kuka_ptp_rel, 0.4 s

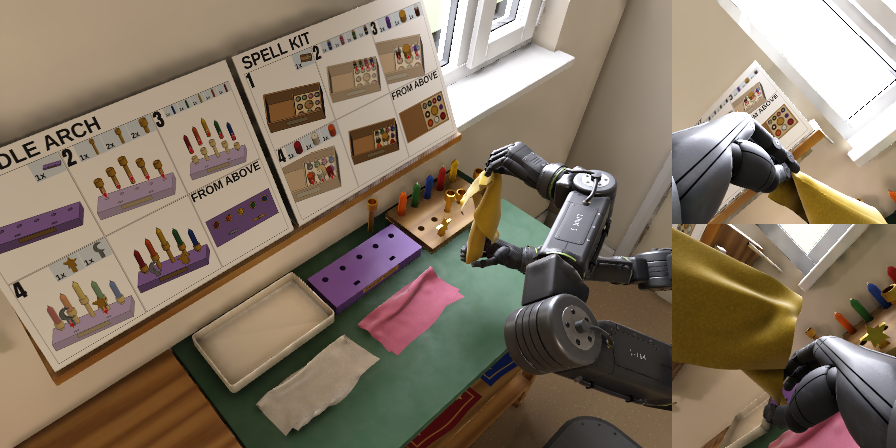R joints 33 8 -56 102 -19 -33 137, 529 158 160, 26 96 0, 96 -26 0, 25, tips 13 21 104, 18 58 105, 3 58 105, -11 57 102, -23 59 92. L joints 134 49 -106 126 45 -73 88, 536 137 402, 67 0 -74, -74 1 -67, 0, tips 9 -39 103, 18 -38 104, 1 -44 107, -11 -39 102, -24 -40 91. Torso joints 651. Base. Camera 120 905 1091, 53 -45 -72, -65 -76 0

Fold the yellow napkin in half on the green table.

R: PTP_REL {A1 0.12, A2 -0.02, A3 0.00, A4 0.06, A5 0.16, A6 -0.14, A7 -0.08}
R: GRIP(12.9)
R: SET_thumb({thumb_x 0.1, thumb_y 4.6, thumb_z 0.0})
R: SET_index({index_x 0.0, index_y -5.1, index_z 0.1})
R: SET_middle({middle_x 0.0, middle_y -6.7, middle_z 0.1})
R: SET_ring({ring_x 0.0, ring_y -7.2, ring_z 0.1})
R: SET_little({little_x -0.2, little_y -5.4, little_z 0.1})
L: GRIP(0.4)
